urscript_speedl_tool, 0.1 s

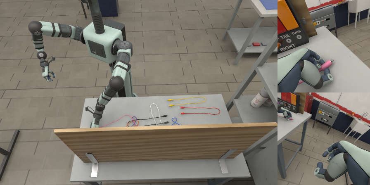R -718 1093 940, 41 91 -10, -23 0 -97, 10, tips 14 24 91, 15 55 92, 5 37 63, -9 34 56. L -397 1249 573, -52 85 -8, -16 0 99, 6, tips 15 -26 90, 15 -52 91, 5 -37 62, -8 -34 55. Base. Camera 1247, -2 81 59, 100 3 0

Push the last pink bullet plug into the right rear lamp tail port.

speedl(in_tool([-0.001, 0.006, 0.002, 0.00, 0.00, 0.00]), a=5) # right
rq_move(224) # right
set_thumb([0.000, 0.000, 0.000]) # right
set_index([0.000, 0.000, 0.000]) # right
set_middle([0.000, 0.000, 0.000]) # right
set_ring([0.000, 0.000, 0.000]) # right
speedl(in_tool([0.000, -0.003, 0.003, 0.00, 0.00, 0.00]), a=5) # left
rq_move(236) # left
set_thumb([0.000, 0.000, 0.000]) # left
set_index([0.000, 0.000, 0.000]) # left
set_middle([0.000, 0.000, 0.000]) # left
set_ring([0.000, 0.000, 0.000]) # left
set_base([0.000, 0.000, 0.00])
